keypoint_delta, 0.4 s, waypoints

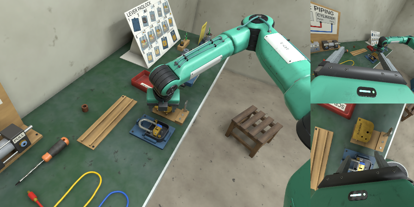R 69 585 572, 7 94 34, 100 -6 -3, 75. L -83 359 66, -22 7 97, 96 -15 23, 110. Base. Camera 675, 5 70 71, 100 -7 0

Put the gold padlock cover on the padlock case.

R539478568447501409448508544 L499500500500501500500501500 B500500500
